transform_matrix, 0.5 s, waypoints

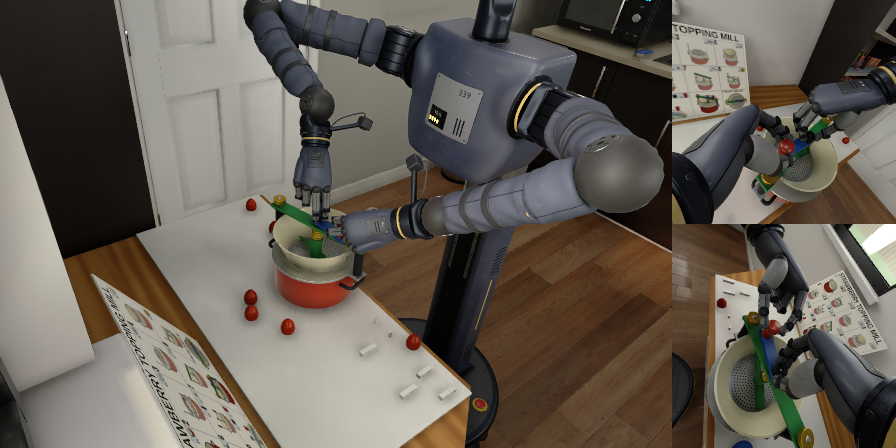R 399 -69 212, 0 0 -100, 58 81 0, 16, tips 15 32 124, 24 62 125, 7 63 125, -10 43 56, -22 42 51. L 392 8 226, -18 -78 -60, -98 22 0, 18, tips 15 -29 124, 24 -61 126, 6 -64 125, -10 -43 56, -22 -42 51. Camera 925 634 827, -51 -63 -59, -80 59 6
right matrix: -0.813 0.583 -0.002 0.399 0.583 0.813 -0.004 -0.069 -0.001 -0.005 -1.000 0.212; gripper: 0.016; thumb: 0.015 0.032 0.124; index: 0.024 0.062 0.125; middle: 0.007 0.063 0.125; ring: -0.010 0.043 0.056; little: -0.022 0.042 0.051
left matrix: -0.130 -0.975 -0.178 0.392 -0.590 0.220 -0.777 0.008 0.797 0.003 -0.604 0.226; gripper: 0.018; thumb: 0.015 -0.029 0.124; index: 0.024 -0.061 0.126; middle: 0.006 -0.064 0.125; ring: -0.010 -0.043 0.056; little: -0.022 -0.042 0.051

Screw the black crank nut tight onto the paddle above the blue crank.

right matrix: -0.207 0.978 0.005 0.401 0.978 0.207 0.001 -0.068 0.000 0.005 -1.000 0.212; gripper: 0.001; thumb: 0.017 0.051 0.117; index: 0.022 0.054 0.122; middle: 0.006 0.054 0.121; ring: -0.011 0.043 0.056; little: -0.021 0.041 0.051
left matrix: -0.132 -0.975 -0.178 0.392 -0.589 0.222 -0.777 0.009 0.797 0.003 -0.604 0.226; gripper: 0.004; thumb: 0.017 -0.050 0.117; index: 0.022 -0.048 0.122; middle: 0.006 -0.055 0.122; ring: -0.010 -0.043 0.057
